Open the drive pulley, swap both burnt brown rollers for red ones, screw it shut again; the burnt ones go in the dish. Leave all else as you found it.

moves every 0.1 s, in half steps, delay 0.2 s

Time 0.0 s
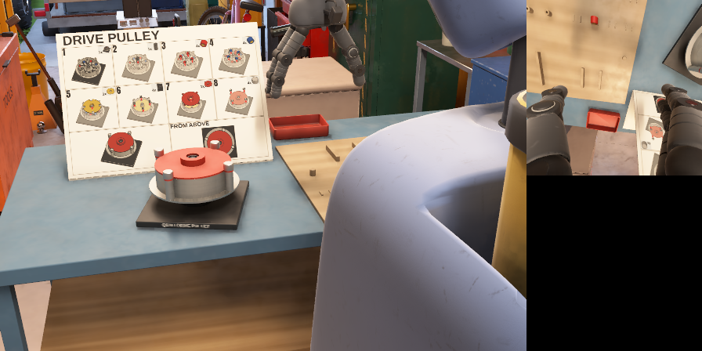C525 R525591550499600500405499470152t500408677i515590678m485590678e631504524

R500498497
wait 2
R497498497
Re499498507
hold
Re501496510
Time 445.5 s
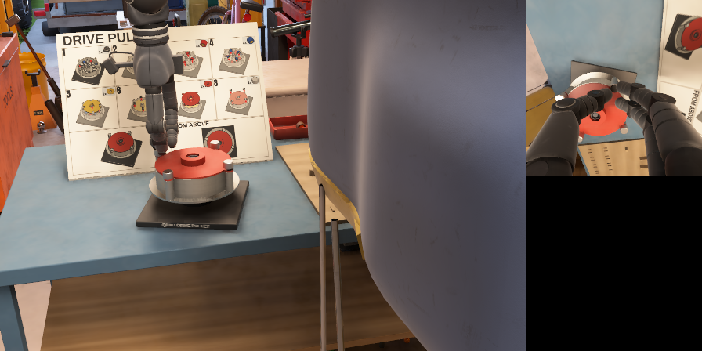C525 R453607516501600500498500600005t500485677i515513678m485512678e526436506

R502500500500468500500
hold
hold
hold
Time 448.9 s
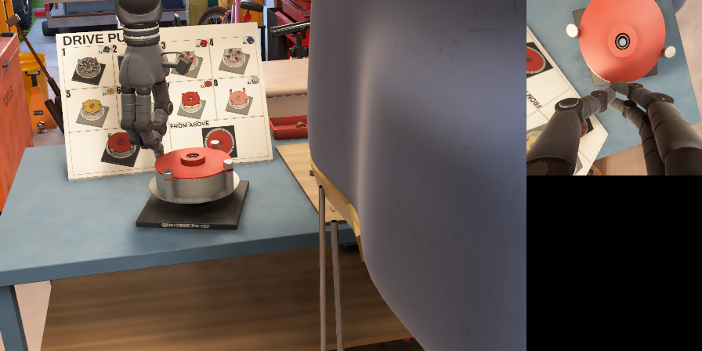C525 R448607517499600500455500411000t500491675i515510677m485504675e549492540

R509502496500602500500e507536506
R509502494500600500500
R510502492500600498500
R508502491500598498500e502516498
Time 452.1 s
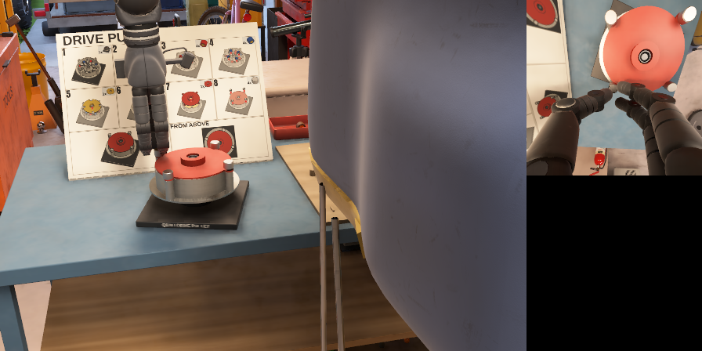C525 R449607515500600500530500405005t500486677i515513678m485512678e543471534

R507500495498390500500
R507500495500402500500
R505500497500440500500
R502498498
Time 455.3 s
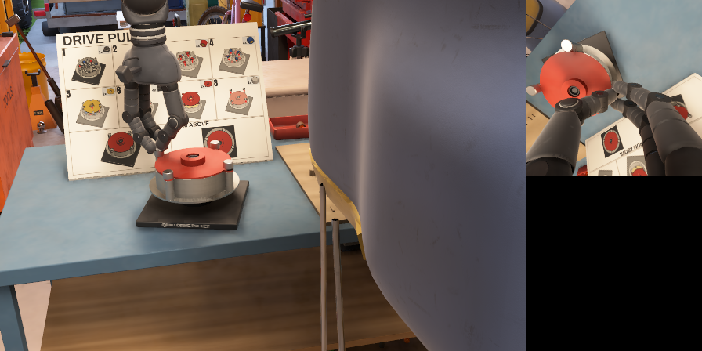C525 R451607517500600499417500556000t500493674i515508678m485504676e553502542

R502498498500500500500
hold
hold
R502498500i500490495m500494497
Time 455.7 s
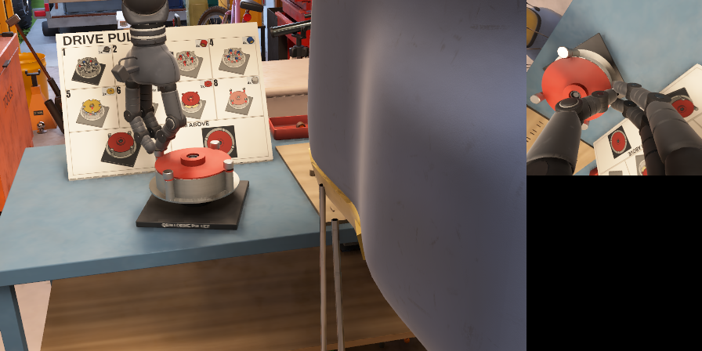C525 R451607517500600499420501561000t500494674i515508678m485504676e553503542

hold
R500498498500500500500
hold
hold
hold
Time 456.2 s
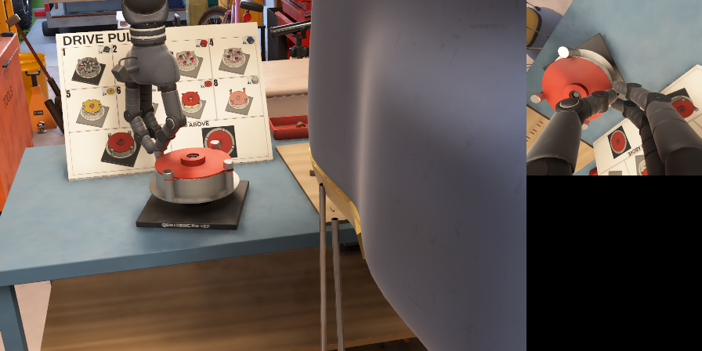C525 R451607517500600499420501560000t500494674i515507678m485504676e553503542

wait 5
Rt500507497i500493496m500495498
Rt500501500i500498499m500501500
Rt500494502i500504500m500507502
Rt500492503i500506501m500508502
Rt500491503i500507501
Rt500493502i500504501
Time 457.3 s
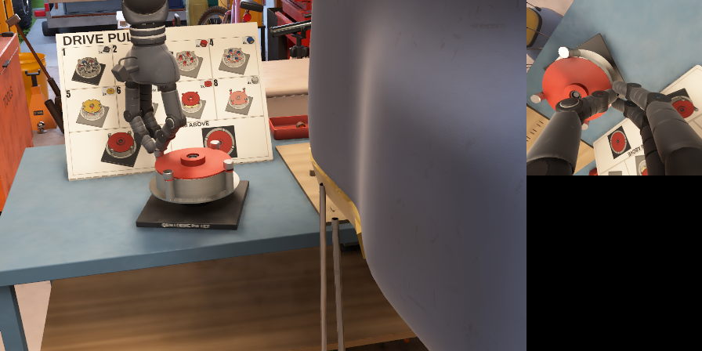C525 R451607517500600499420501560000t500493674i515507677m485507677e553503542

R499498496t500497500
Rt500500499
R498490498t500502500
R500478500e496474501
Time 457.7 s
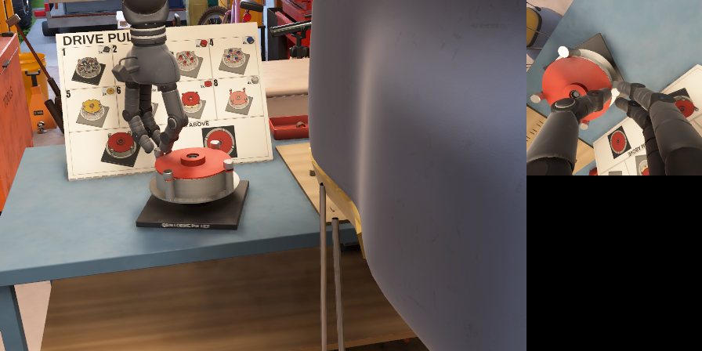C525 R451607517500600499420501560007t500484677i515513678m485513678e553503542

R502472500502496500500t500501500e498458502
R503474496502490500500
R505480495500472500500e493434496
R510488492498448498500e493422493
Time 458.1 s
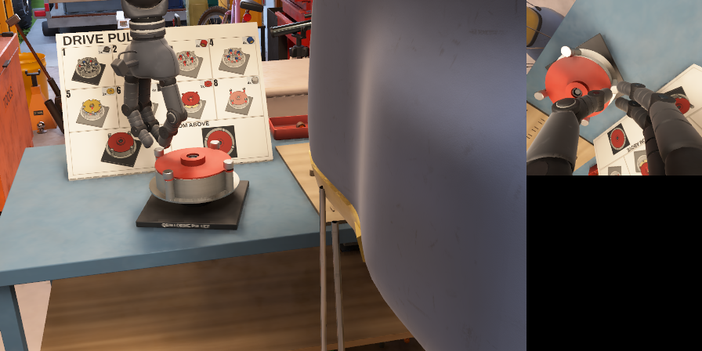C525 R451604517500600499420500560005t500486677i515513678m485513678e553498542

R514486493500424500500e499436496
R519494487498408500500e506464499
R520488492498400500500e503454496
R523496488498396498500
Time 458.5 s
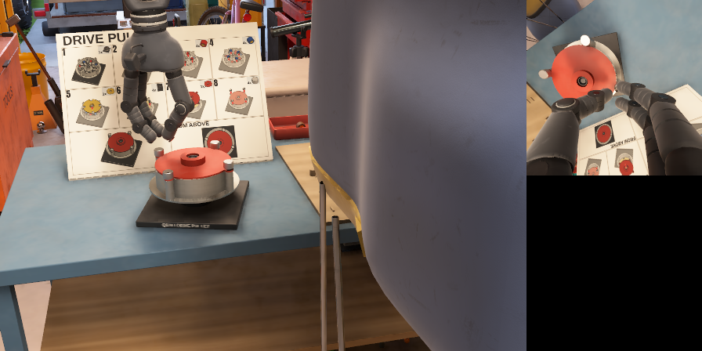C525 R453602515501600500404501528005t500486677i515513678m485513678e552485541

R521494488500394500500
R519494487500394500500e503458495
R521496488498394500500e502454492
R521496488498400498500
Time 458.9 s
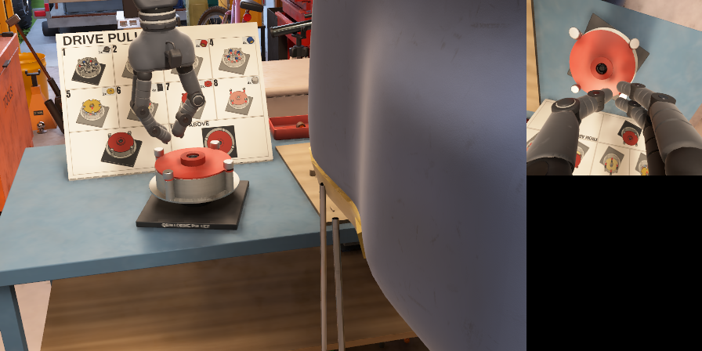C525 R457600514501600501411501454005t500486677i515513678m485513678e553475540

R519496487498408498500
R519496487498408500500e508482500
R521496488498400500500
R523498488498394500500
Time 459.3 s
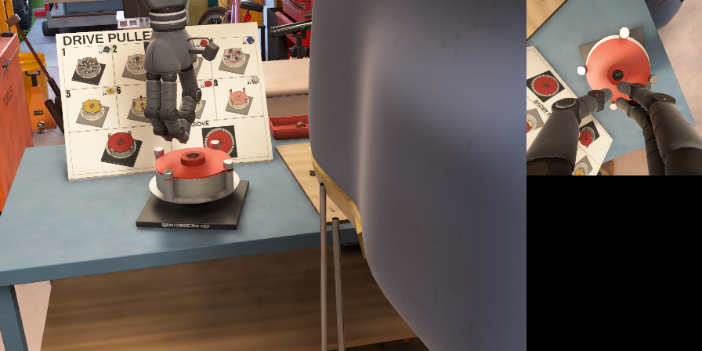C525 R462600511501600501465502406005t500486677i515513678m485513678e553466539

R521496486498394500500
R523496486500396500500e499454485
R523498486500396500500e497452483
R523496488498396498500e497456483
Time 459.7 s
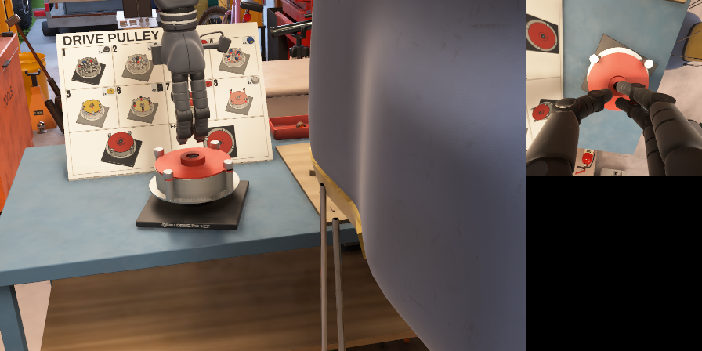C525 R466599509500600501539501408005t500486677i515513678m485513678e555459537

R522496490498396498500e497460483
R521498488498396500500e496460481
R523498488498396500500
R523498488498396498500
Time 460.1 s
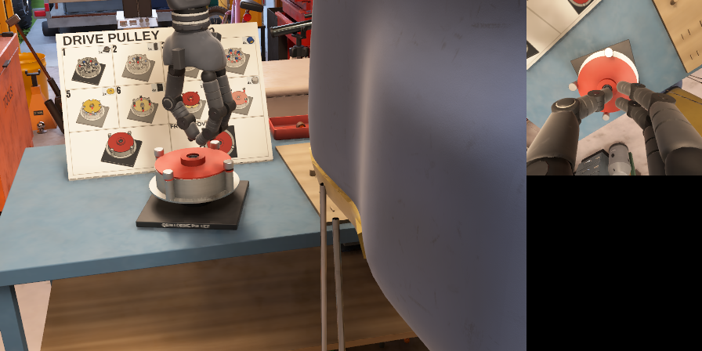C525 R471599507500600502592500462005t500486677i515513678m485513678e554448533

R522498490498396498500
R522498490498396500500e493462476
R520498490498396500500e491460474
R521498488498396500500e488462471
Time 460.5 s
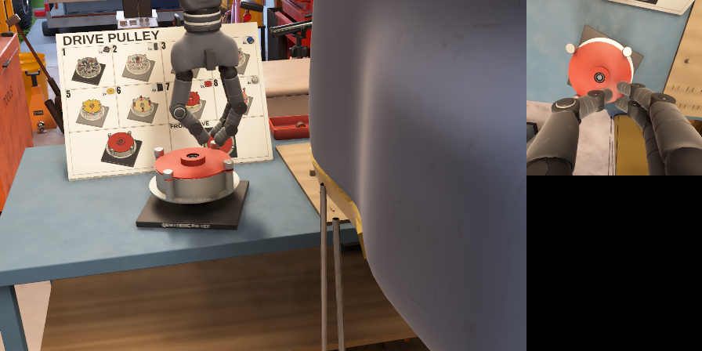C525 R476600505500600501593499537005t500486677i515513678m485513678e552440529

R522500490498396498500
R522498490500396498500
R520500490498396500500
R518500489498402500500e506496501
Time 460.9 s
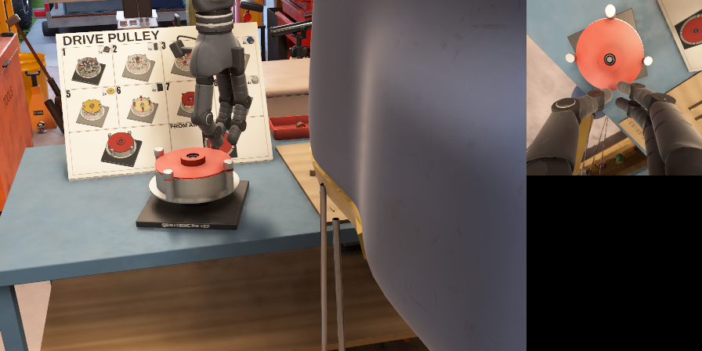C525 R481600503500600501541499591005t500486677i515513678m485513678e550430522

R518502489498410498500e509504508
R515502495500432498500e511512515
R507502495500458500500e516520524
R503502495500480500500
